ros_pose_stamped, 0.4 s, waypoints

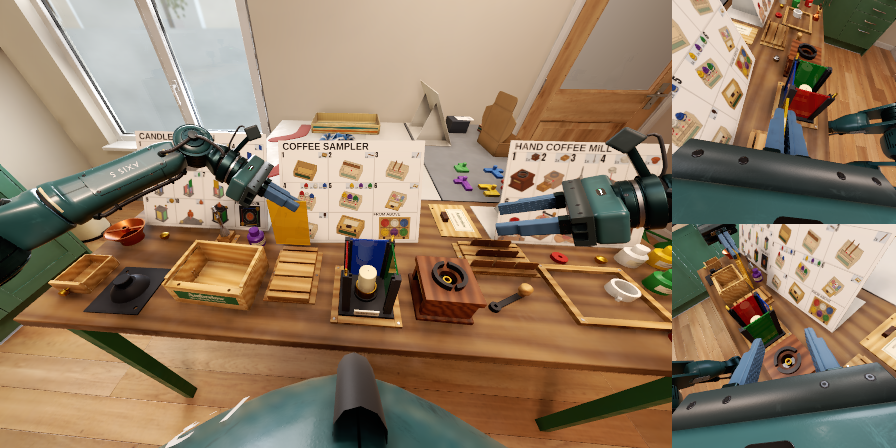R 430 -263 260, 40 74 -55, 88 -47 0, 55. L 500 126 219, -1 -82 -57, -100 0 3, 3. Base. Camera 114 6 501, 76 5 -65, 7 -100 0
right_pose: {position: {x: 0.4302, y: -0.2632, z: 0.2597}, orientation: {x: -0.754, y: -0.452, z: -0.410, w: 0.243}}
right_gripper: {position: 0.0545}
left_pose: {position: {x: 0.5000, y: 0.1257, z: 0.2194}, orientation: {x: 0.632, y: -0.622, z: 0.319, w: 0.335}}
left_gripper: {position: 0.0031}
base: {forward: 0.0000, left: 0.0000, turn_left: 0.000}

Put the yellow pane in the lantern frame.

right_pose: {position: {x: 0.4301, y: -0.2633, z: 0.2598}, orientation: {x: -0.754, y: -0.452, z: -0.410, w: 0.243}}
left_pose: {position: {x: 0.4876, y: 0.1057, z: 0.2847}, orientation: {x: 0.631, y: -0.622, z: 0.320, w: 0.336}}
left_gripper: {position: 0.0001}
base: {forward: 0.0000, left: 0.0001, turn_left: 0.000}
